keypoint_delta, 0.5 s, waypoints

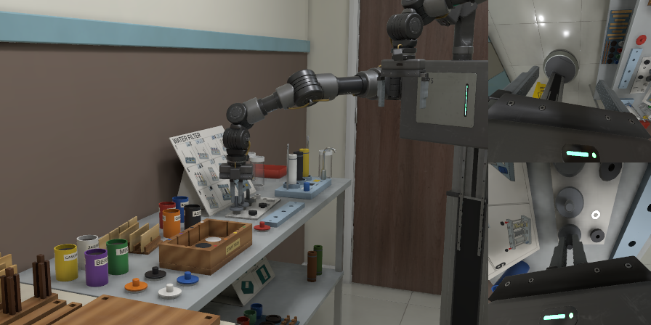R -27 469 1978, 0 100 0, 99 0 -11, 12. L 438 120 1659, 0 100 0, -79 0 62, 110. Base. Camera 528, 0 17 99, 100 0 0

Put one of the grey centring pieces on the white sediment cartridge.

R502468502511500499487500502 L500500500 B500500500
